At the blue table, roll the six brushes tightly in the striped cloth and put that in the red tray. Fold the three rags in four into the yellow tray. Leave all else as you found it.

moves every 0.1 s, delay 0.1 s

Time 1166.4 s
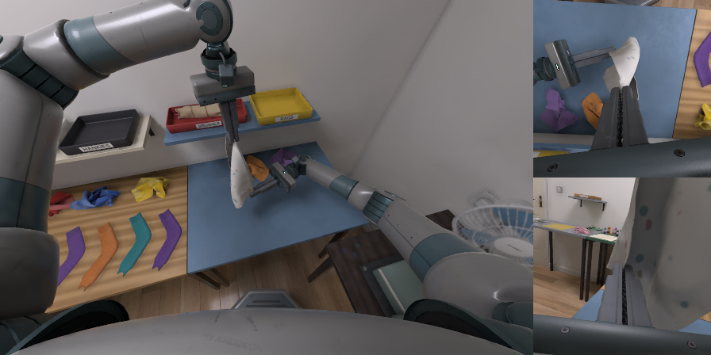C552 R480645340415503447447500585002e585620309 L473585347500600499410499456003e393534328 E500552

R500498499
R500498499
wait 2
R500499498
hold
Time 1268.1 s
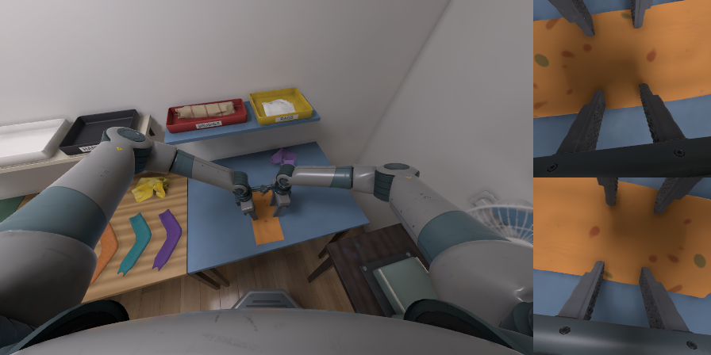C552 R506701352483598496478501598050e587603321 L482701347517598503521499402048e406580331 E500552

hold
hold
R501501498500500500495 L500499499501500500496
R501501498500500500490 L500499498501500500490
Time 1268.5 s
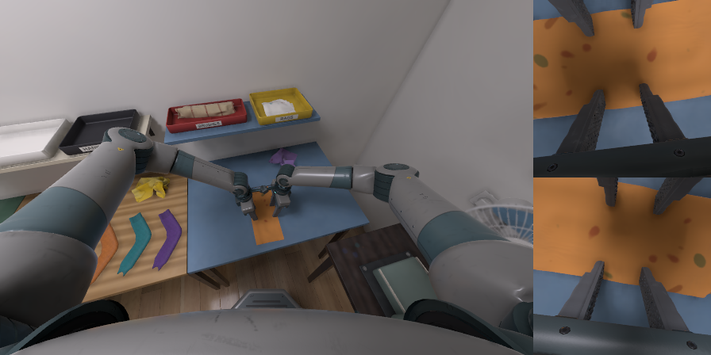C552 R505701352483598496478500598049e587603321 L482702347517598503521499402048e406581331 E500552

R501501497 L500499497
R501501497500500500495 L501499497500500500496
R501501496 L501499497
R501501496500500500494 L501499497500500500495
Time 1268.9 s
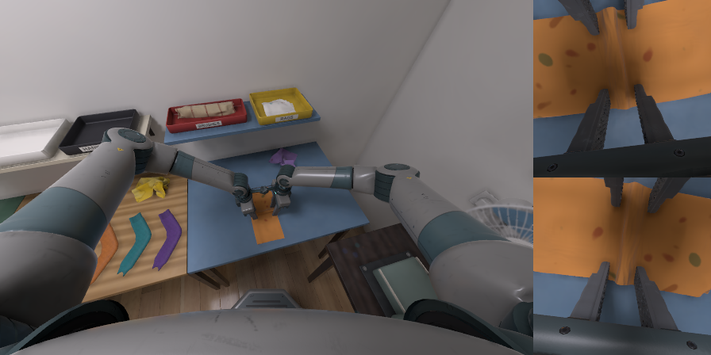C552 R506701352483598496478500598035e588603321 L482701347517598504521500402034e406581331 E500552

hold
R501501497500500500496 L501499497500500500495
R501501496
R501501496500500500494 L501499497500500500495
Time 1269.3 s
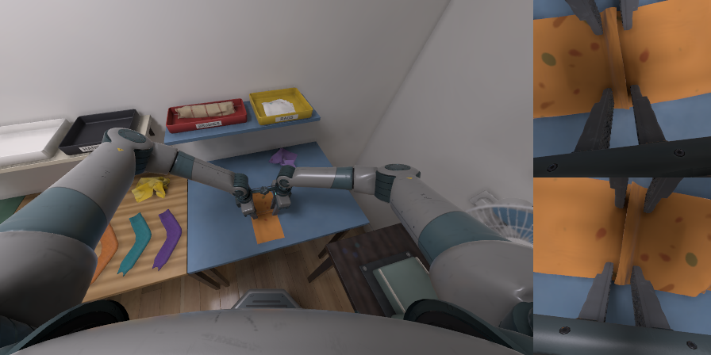C552 R506701351483598496478500598025e588603321 L482701346517598504521500402024e406581330 E500552

hold
R501500497499500500495 L500498497500500500495
R501500497
R501500497500500500493 L500499497500500500493
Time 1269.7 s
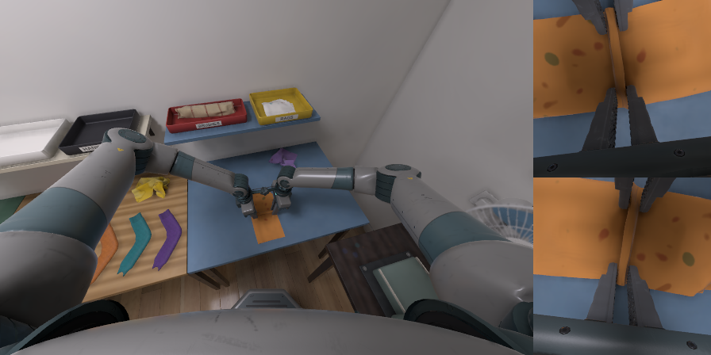C552 R506701351483598496478500598015e589603320 L482701345517598503521500402014e406581330 E500552

R501500496500500500493 L501499497500500500493
R501500496500500500495
R501500497500500500495
R501500498500500500495 L500499499500500500495
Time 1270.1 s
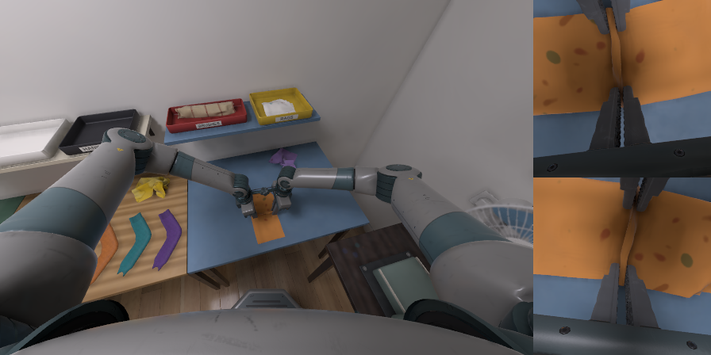C552 R506701350483598496478500598009e589603320 L482701345517598503521500402005e406581330 E500552

L500499499
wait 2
R501495499 L500494499
R501490499 L500489499
R501484499 L500483499
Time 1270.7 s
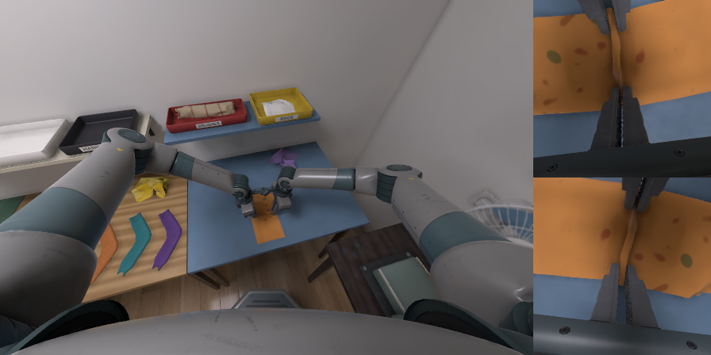C552 R506701350483598496478500598009e589603320 L482701345517598503521500402003e406581330 E500552

R501480499 L500480499
R500476499 L500476499
R500473500 L500474499
R501470500e504482508 L500471500e498478504
